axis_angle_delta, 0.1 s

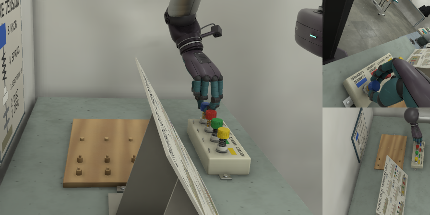R 347 -58 74, 0 0 -100, -52 85 0, 19, tips 14 28 125, 24 62 126, 6 62 126, -10 40 66, -22 39 59. Base. Camera 511 1062 423, -4 -95 -30, -100 3 5

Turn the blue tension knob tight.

position: 0.0 0.0 0.0; rotation: 0.00 0.00 -1.00 23.9; gripper: 0.2; thumb: 0.2 1.5 -0.5; index: -0.2 -0.6 -0.3; middle: 0.0 -0.6 -0.3; ring: 0.0 0.0 -0.2; little: 0.1 0.0 -0.2
base: 0.0 0.0 0.0
